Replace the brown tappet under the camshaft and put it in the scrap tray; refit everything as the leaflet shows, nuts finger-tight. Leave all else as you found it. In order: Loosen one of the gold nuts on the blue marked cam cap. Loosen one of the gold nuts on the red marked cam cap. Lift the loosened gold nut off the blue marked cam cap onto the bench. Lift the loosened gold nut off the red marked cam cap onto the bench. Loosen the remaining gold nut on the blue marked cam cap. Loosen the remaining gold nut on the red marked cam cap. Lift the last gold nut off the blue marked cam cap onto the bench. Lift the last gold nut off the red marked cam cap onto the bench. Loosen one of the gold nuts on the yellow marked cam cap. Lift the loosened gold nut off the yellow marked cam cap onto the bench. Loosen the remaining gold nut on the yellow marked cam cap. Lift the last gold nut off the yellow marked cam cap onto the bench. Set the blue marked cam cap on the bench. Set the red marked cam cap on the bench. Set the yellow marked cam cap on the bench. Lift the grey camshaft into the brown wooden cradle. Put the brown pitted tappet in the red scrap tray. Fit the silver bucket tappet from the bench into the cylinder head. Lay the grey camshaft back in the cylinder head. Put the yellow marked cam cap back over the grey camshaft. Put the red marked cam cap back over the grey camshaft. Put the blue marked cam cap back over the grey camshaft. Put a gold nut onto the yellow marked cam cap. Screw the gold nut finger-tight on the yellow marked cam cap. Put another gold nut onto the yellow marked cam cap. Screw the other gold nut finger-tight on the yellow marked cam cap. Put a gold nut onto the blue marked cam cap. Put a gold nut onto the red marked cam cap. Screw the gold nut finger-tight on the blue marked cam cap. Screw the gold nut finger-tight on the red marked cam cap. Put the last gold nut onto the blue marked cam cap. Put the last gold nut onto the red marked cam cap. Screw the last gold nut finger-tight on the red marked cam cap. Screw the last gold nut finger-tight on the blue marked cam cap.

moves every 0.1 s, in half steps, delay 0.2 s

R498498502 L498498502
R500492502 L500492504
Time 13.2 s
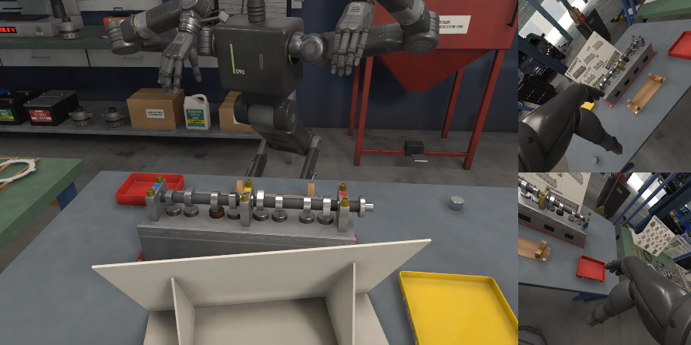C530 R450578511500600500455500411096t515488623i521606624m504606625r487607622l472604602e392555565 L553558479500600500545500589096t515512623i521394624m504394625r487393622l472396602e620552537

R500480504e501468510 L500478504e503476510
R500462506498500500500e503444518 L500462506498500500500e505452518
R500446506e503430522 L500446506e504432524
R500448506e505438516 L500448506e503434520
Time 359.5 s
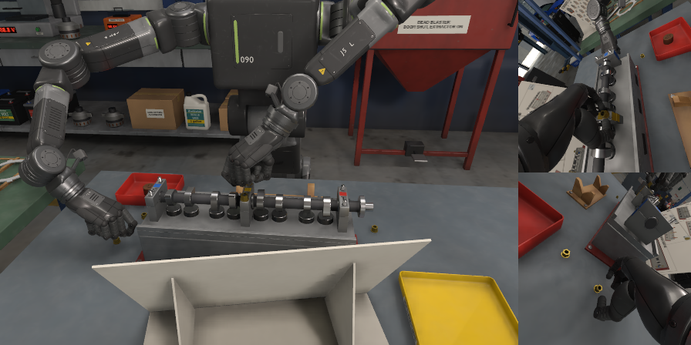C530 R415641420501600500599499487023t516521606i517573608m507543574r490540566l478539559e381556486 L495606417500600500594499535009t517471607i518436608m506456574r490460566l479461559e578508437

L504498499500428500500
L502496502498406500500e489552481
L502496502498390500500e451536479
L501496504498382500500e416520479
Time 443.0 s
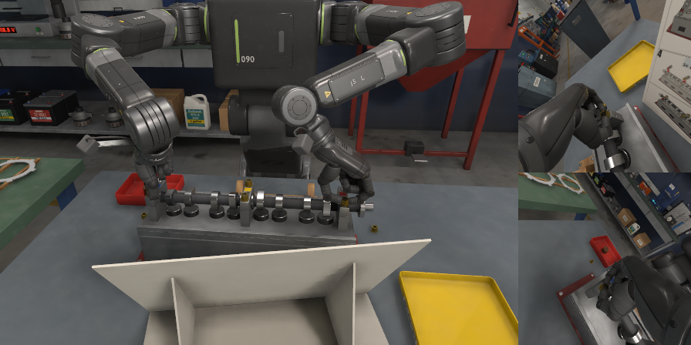C530 R445606411500600500461500592001t518534606i519558608m506543571r490540563l479539557e419537450 L543606399500600500401500512002t518466605i519442607m507456571r490460563l479461557e584534432

R500498500498554500500m500500497l500500498 L500498500500554500500m500500497r500500497
R500500500498582498500m500500497r500500497l500500498e479510509 L502498500500582500500m500500497r500500497l500500498e541476519
R500500500498600498500 L502500500500600500500
R500500498500610500500t502517490m500500497r500501497l500501498 L502500498500608500500m500500497r500499498l500499498
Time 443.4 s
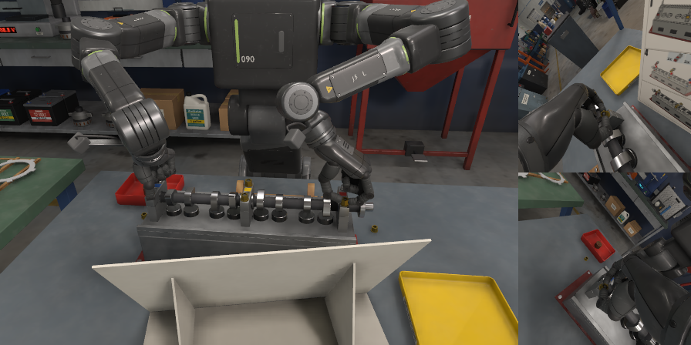C530 R446606410500600500484500599001t518534606i519558608m506543568r490540561l479540555e418538450 L543606399500600500407500536001t518466606i518442608m507456567r490460560l479461554e587533433

R500500498500610500500e440512534 L500500498500610500500e580484541
R498500498500610500500 L500500498500610500500
R498500498500610498500m500501498r499501498l500501498e421496555 L500500498500610500500t502483490m500499498r499499499l500499499e580492552
R498500498500610498500 L498500498500608500500
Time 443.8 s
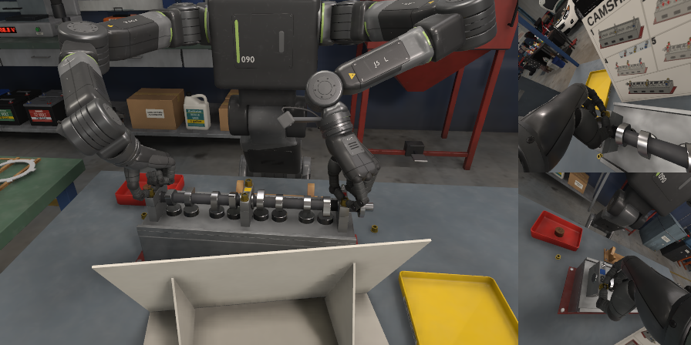C530 R446606410499600500555501584001t518534606i519558608m506543565r490541558l479541553e410541454 L543606398500600500455500589001t518466606i518442608m507456564r491459558l479460552e601528439

R496498501500608500500 L498500498500606500500
R496498501498598500500t501517490m500501499r500502499e432488566 L498500500500598500500r500499499l500499499e544490540
R496498501498586498500 L496500503500586500500e517470524
R498498502498576498500 L496500503500576502500
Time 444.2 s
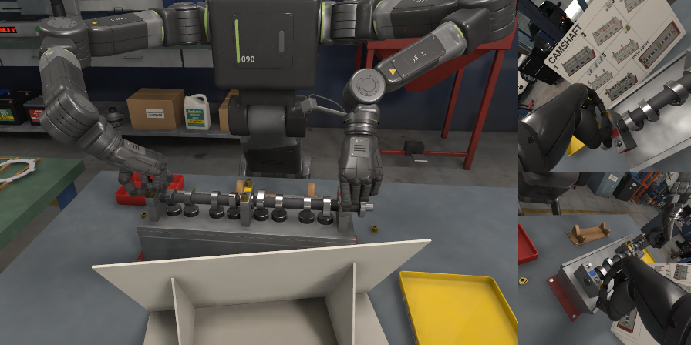C530 R445606409499600501597501524002t519534606i519558608m506544563r490542556l478542551e394540466 L543606398500600500527499596002t518466606i518442608m507455563r490459557l479459552e615527450

R498498502500564498500 L496500503500564502500r500499499
R498498502500556500500e482476533 L496500503500556500500e498492500
R498498502500552500500 L496500501500552500500e508528499
R498498502500552500500 L496500503500552500500
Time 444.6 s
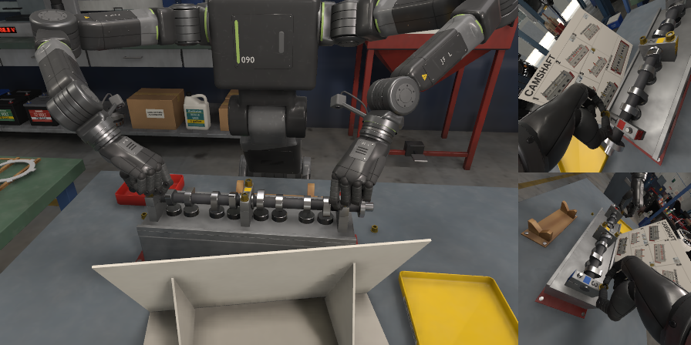C530 R445606409500600500597500475002t519534606i519558608m506545563r490543555l478542551e385537476 L543606398500600500570500572002t518466606i518442608m507455563r490458556l478458551e617522453

R498498502500552500500 L498500502500554500500
R498500502500554500500 L496500503500556500500
R498500502500554500500 L496498503500556500500
R496500503500554500500 L496498503500556500500
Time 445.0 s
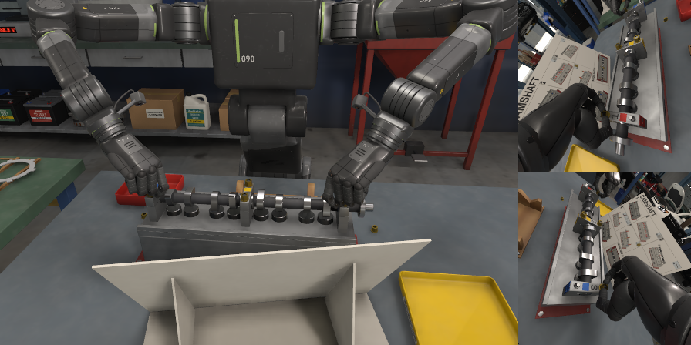C530 R445606409500600500582500443002t518534606i519558608m506545563r490543555l478542551e383531480 L542606397500600500591500542002t518466606i518442608m507455563r490457556l478458551e619528453

R499500504502554500500e506470501 L496498503500556500500
R499500504502556500500e498508502 L497498505500556500500
R499500504502556500500e492532503 L497498505500556500500
R499500504500560500500 L497498505500558500500
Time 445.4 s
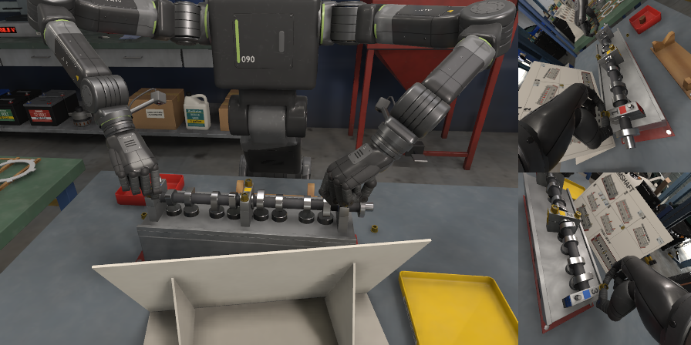C530 R444606409500600500556500417002t518534606i519558608m506545563r490543555l478542551e384523481 L542606397500600500600500506002t518466606i518442608m507455563r490457556l478458551e617536450

R499500504500572502500 L497498505500570500500
R499500504500586502500 L497498505500584500500e433510453
R499500504500600500500 L497500505500598498500
R499500504500608500500 L497500506500606498500
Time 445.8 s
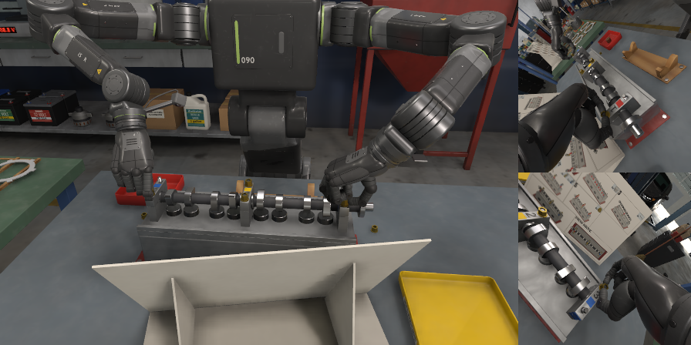C530 R444606410500600501515501401002t518534606i519558608m506545563r490543555l478542551e383528481 L542606398500600500593500463002t518466606i518442608m507455563r490457556l478458551e611540445

R499500504500602500500e557506432 L499498506500602498500e414506459
R499500504502592502500 L499498506500592498500
R499500504502582502500 L499498506500582498500
R501500504502574500500 L501498506500574498500e443496480
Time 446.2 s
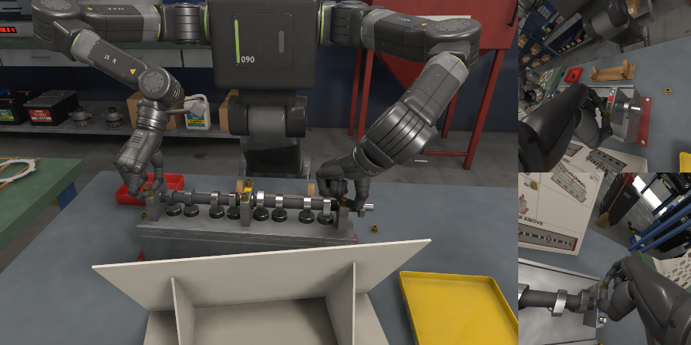C530 R444606410501600500449500414002t517534606i519557608m506545563r490543555l478542551e390531471 L541606398499600500548500412002t518466606i518443608m507455563r490457556l478458551e595541436

R501500506502570500500e547510459 L501500504500568498500
R499500506502568500500 L501500504500566498500
R501500506502564502500 L503500504500564498500
R501500504502558500500 L503500504498558498500
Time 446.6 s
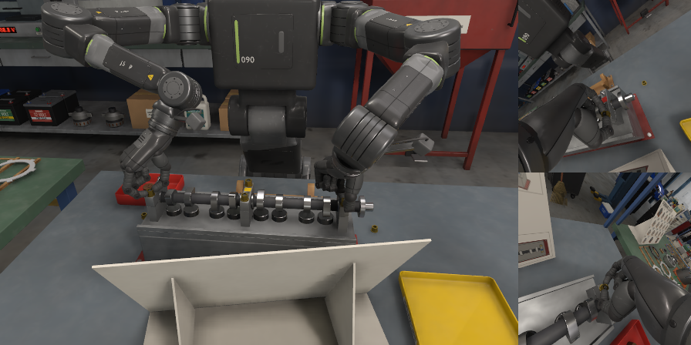C530 R444606410501600499414500449003t515534607i519558609m506545563r490543555l478542551e400532462 L541606399499600500501501400002t520466606i518442608m507455563r490457556l478458551e584541432

R501500504502540500500 L505500503497540496500
R501500504502520500500 Le490492497
hold
hold
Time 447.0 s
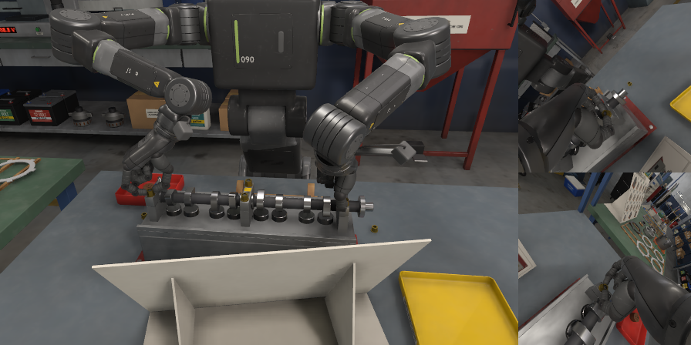C530 R444606411500600500402500480003t514534607i519557608m506545563r490543555l478542551e406535457 L541606399500600500468500405002t520466606i518442608m507455563r490457556l478458551e579540431

Rt505517490i503484489 Lt499484491i503516490
Rt502508496i501492496 Lt500492496i502508496
Rt500499500i499500500 Lt500501500i500500501
Ri500501500 Li499499500
Rt500498500i500502500 Lt500502500i499498500
R500496500t500497500i500503500 L504494499t501503500i500497499
R500480500t500495501i499504500 L504476501t501504500i500496499
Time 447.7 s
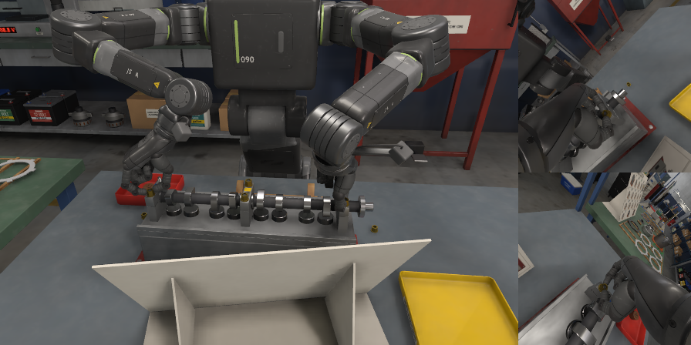C530 R444606411500600500402500481004t514533607i518558608m506545563r490543555l478542551e406535456 L541606399500600500467500405004t519467607i518442609m507455563r490457556l478458551e578539430

R500464502500498500500t501490500i499511499m500499505r500498504l500499504 L502456502500496500500t499510500i499489499m500501505r500500503l500502504
R499458508500490500500t501487500i498513499m500498507l500499503 L505452507500480500500t497512500i498487500m500502507r500501503l500501503
R496464513500480500500t502492500m500499508r500498507l501498506e482472517 L508462513500460500500t497508500m500501509r500502507l501502506
R490474517500462500500t501498499m500500506l500500503e467472527 L517478518498432500500t498503500r500501504l500501503e556492514
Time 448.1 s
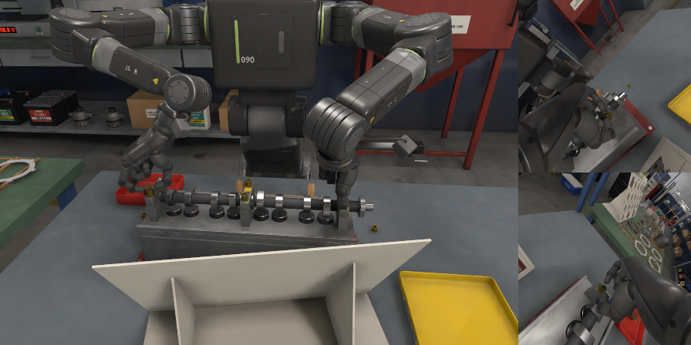C530 R444603410500600500402500480012t514527607i518563608m506545563r490543556l478541551e406534457 L542603399501600500468500405011t520472607i518436608m507456563r490458556l478459551e579537431

R485484524500444500500t501501499m500500505r500500502l500500503e451476541 L523488521498408500500i500499500m499499504r500501503l500500503e582496525
R480494531500428500500r500500502l500500502 L528494526500394502500m499500503r500500502l500500502e602496540
R479500537500418500500r500500502 L528494528500388502500
R479506539500412500500 L528494528500386502500m500500501r500500502
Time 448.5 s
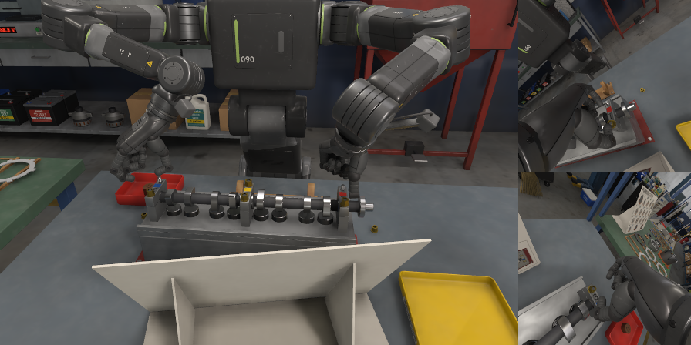C530 R442598413500600500409500458023t516520606i516573608m506544572r490541563l478540557e400528462 L544598402501600499510499400024t516480607i516426608m507457572r490459562l478460557e590535434

R477514539500410500500r500500502l501500501 L528496528500388502500r500500502l500500501e616498579
R477522537500410500500 L530498528500388502500e609496590
R477530537500410500500 L530500528500386500500r500500502e601496601
R479536535500410498500r500499501l500499501 L530506528500386500500e591498607
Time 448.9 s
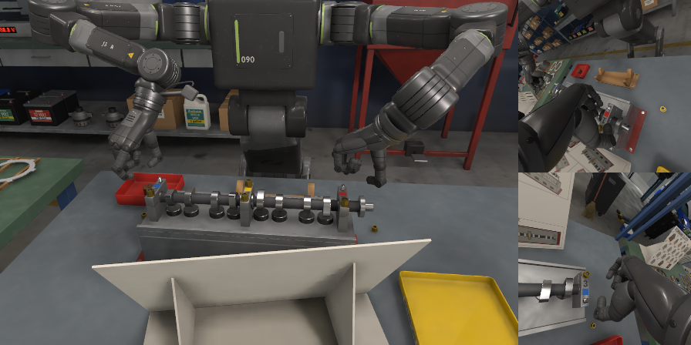C530 R438599420500600501448501414023t516520606i516574608m506543574r490541565l478540558e384529479 L550597407501600500576499435024t516480607i517426608m506457574r490459564l478460558e612535447

R479538535500412498500 L530510528498390502500l501501501e575500603
R478536533500420498500 L528512526498398502500
R482530529500428498500 L523510523500408502500
R483528526500434498500 L521512521500418500500
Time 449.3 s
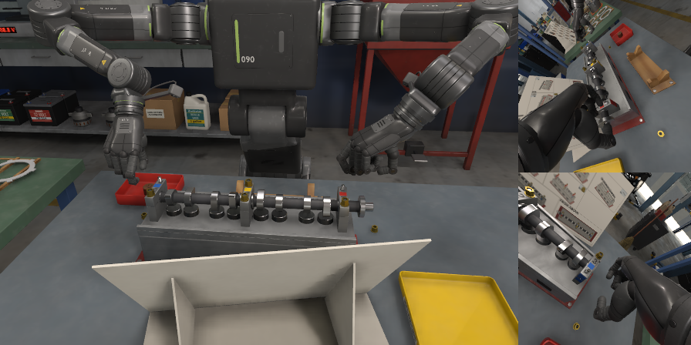C530 R434606428499600501508501400023t516520606i516574608m506543574r490540566l479539560e373534499 L556599412501600500600499507024t516480607i517426608m506457574r490459566l478461559e630534466

R485528522500438500500e495496525 L521514519500422500500
R485526522500442500500e498500512 L519518520500428500500
R485526522500442500500e497512510 L519524518500430500500
R485532524500440500500 L519540518500430500500
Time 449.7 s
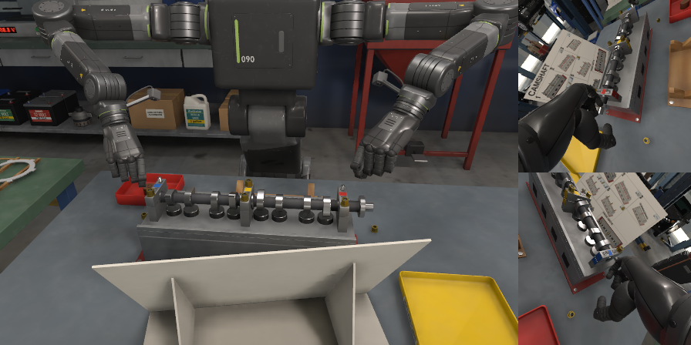C530 R431612433500600501552501414023t516520606i516574608m506543574r490540566l479539560e371535508 L561601417501600500579499561024t516480607i517426608m506457574r490459566l479461560e638536480

R487540524500438500500 L519556518500430500500
R487546524498438498500 L519572518500426500500
R489562524500440498500e506542483 L521590519500420500500e483536462
R489572522500444500500e506542473 L521602521498414500500e472552445
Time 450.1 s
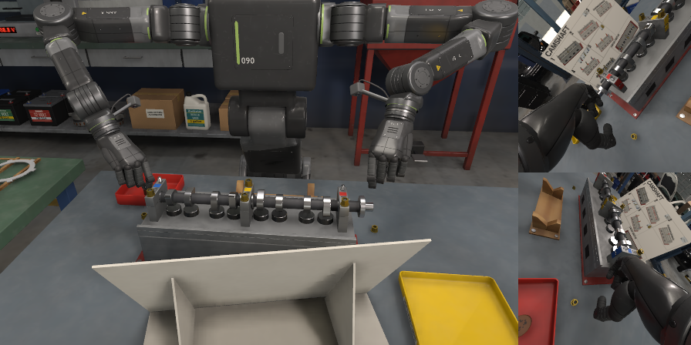C530 R428619438499600501581501441023t516520606i516574608m506543574r490540566l479539560e371538509 L564609421500600501543499590024t516480607i517426608m506457574r490459566l479461560e639540484

R491576519500450500500e511536464 L523612523498408500500e460562429
R492572515498458500500e511530464 L521610521498414498500
R495556511500474500500e510522470 L514584512500442498500
R497538506500488500500 L507556507500470498500
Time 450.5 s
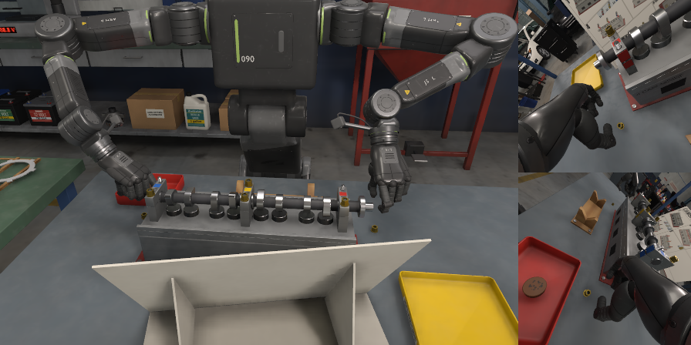C530 R426632442500600500597500476023t516520606i516574608m506543574r490540566l479539560e372545504 L568628425499600501487499599024t516480607i517426608m506457574r490459566l479461560e635548474

L505528503
R500504502
L500500500500500500500
hold
